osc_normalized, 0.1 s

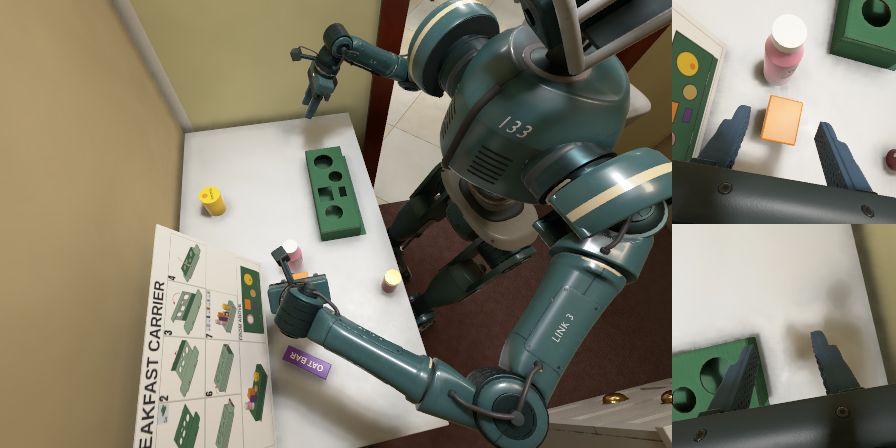R 308 -442 161, 42 -8 -91, -18 -98 0, 50. L 494 59 133, -10 -53 -84, -99 16 2, 61. Base. Camera 511 305 791, -19 -47 -86, -93 36 1

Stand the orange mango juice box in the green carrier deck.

[0.000, 0.000, 0.000, 0.000, 0.000, 0.000, 0.09, -0.003, -0.002, -0.013, 0.007, -0.014, -0.005, -0.12, 0.000, 0.000, 0.000]
